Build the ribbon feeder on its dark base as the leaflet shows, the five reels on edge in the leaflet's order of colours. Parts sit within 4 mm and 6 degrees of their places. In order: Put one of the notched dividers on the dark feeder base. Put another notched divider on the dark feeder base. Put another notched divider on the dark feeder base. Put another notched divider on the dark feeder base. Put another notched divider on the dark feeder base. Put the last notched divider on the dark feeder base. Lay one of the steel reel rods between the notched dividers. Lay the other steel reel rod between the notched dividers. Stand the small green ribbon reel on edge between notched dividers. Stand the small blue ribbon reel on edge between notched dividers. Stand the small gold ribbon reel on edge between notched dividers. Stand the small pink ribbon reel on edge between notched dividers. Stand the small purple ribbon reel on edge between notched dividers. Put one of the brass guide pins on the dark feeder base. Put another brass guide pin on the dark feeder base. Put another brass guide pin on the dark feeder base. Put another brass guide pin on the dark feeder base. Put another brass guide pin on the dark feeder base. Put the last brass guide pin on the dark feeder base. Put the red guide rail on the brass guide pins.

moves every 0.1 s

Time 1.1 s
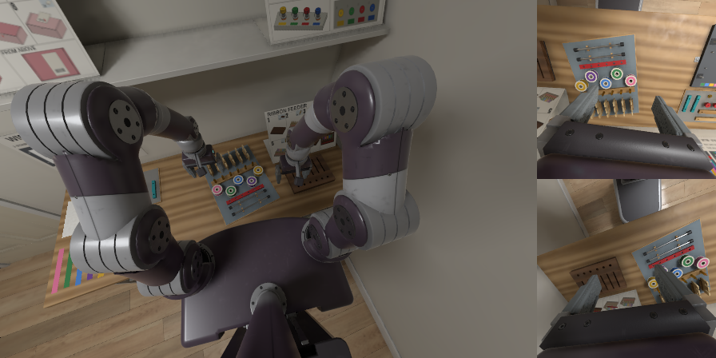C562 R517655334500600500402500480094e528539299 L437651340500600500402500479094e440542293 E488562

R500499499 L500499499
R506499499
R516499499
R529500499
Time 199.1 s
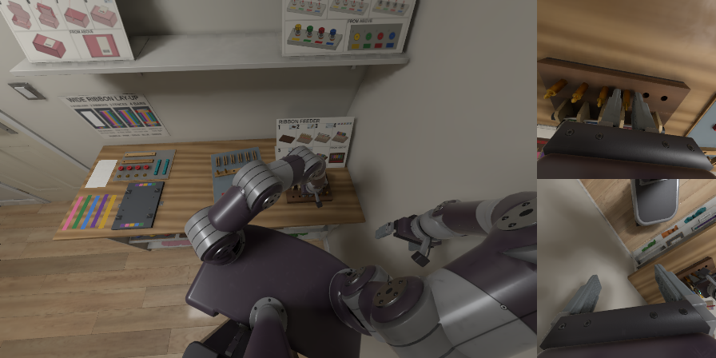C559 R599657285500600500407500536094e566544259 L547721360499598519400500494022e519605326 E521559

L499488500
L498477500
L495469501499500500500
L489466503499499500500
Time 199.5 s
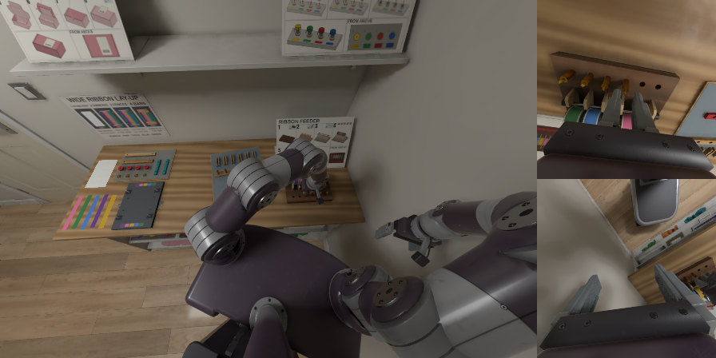C559 R599657285500600500407500536094e565544259 L545710361499598518400500494022e517597326 E521559

L473475508498498500500
L458488513496498500500
L451495515495498500500
L449497516496498500500
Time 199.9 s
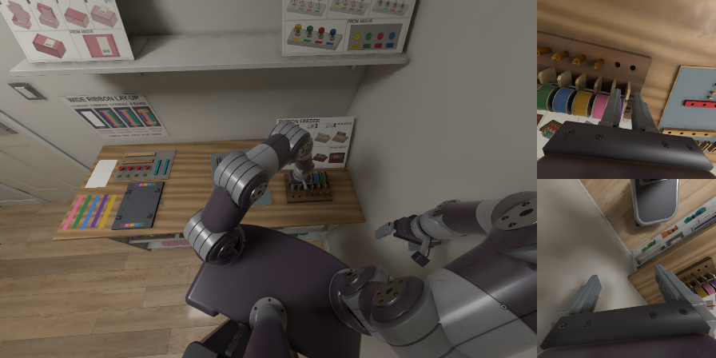C559 R599657285500600500407500536094e566544259 L530705366499599514400500492022e508588332 E521559

L448497516497498500500
L449497515497498501500
L449497516498498501500
L450498516499498500500
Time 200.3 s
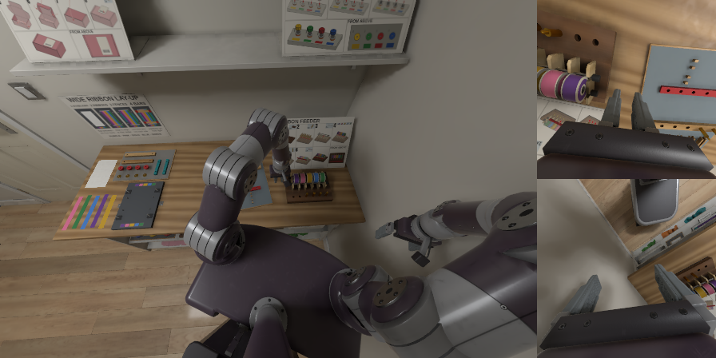C559 R599656285500600500407500536094e566544259 L505704374499600509401500489022e494585341 E521559

L450498516499498500500
L449498517499498501500
L449497518500497501500
L449498517
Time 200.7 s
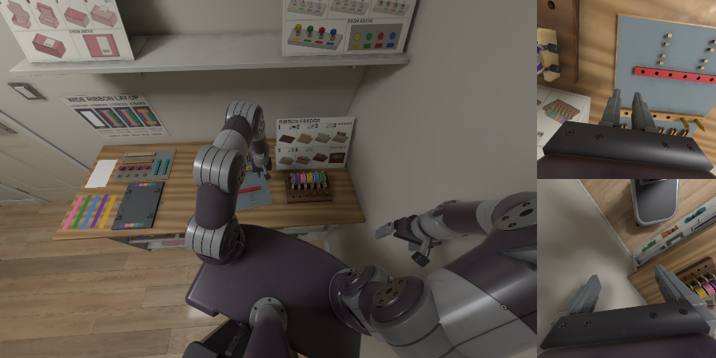C559 R599656285500600500407500536094e566544259 L484703381499600508401500485022e479583347 E521559

L448498517501498501500
L449498518502498501500
L449498518503498501500
L449498517503497501500
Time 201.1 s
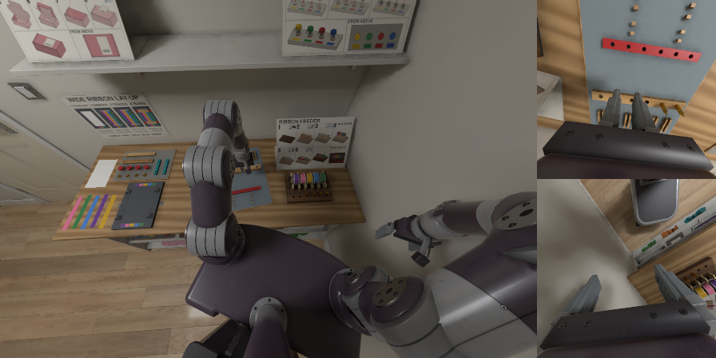C559 R599656285500600500407500536094e566544259 L464703388499599510401501483022e464584350 E521559

L449497518503497502500
L449498518504498502500
L449498518504498502500
L452499517504498502500
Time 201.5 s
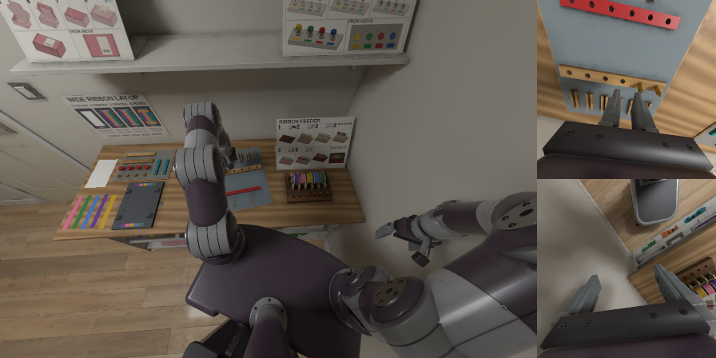C559 R599656285500600500407500536094e566544259 L439702397497599515402500479022e450587351 E521559

L465508512503499501500
L481515507502499501500
L492517502
L498514500
